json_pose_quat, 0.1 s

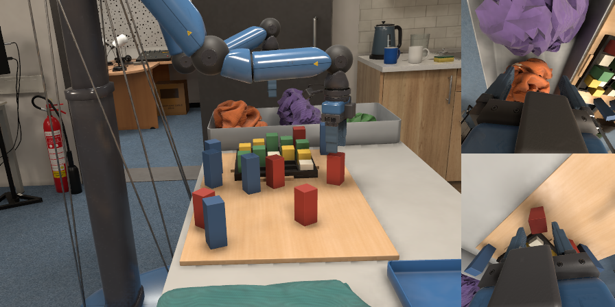R 599 -201 122, 0 0 -100, -50 -87 0, 55. L 453 282 185, 0 0 -100, 0 -100 0, 94. Base. Camera 382 -1309 480, -6 95 -32, 100 4 -6
{"right": {"position": [0.599, -0.201, 0.122], "rotation": [0.001, 0.966, -0.258, 0.001], "gripper": 0.055}, "left": {"position": [0.453, 0.282, 0.185], "rotation": [0.000, 1.000, 0.000, 0.000], "gripper": 0.094}, "base": [0.000, 0.000, 0.000]}

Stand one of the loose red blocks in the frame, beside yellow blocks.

{"right": {"position": [0.599, -0.201, 0.116]}, "left": {"position": [0.454, 0.282, 0.185]}}
